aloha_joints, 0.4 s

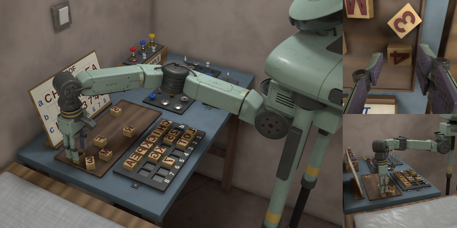R joints -12 98 -84 63 -85 99 -122, 687 447 57, 0 0 -100, -30 95 0, 46. Torso joints 573. Base. Camera -145 913 852, 54 -61 -58, -74 -68 2
[-0.217, 1.711, -1.470, 1.093, -1.490, 1.723, -2.124, 0.39, 0.573, 0.000, 0.000, 0.000]

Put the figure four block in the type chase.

[-0.210, 1.686, -1.485, 1.112, -1.504, 1.697, -2.116, 0.24, 0.573, 0.000, 0.000, 0.000]
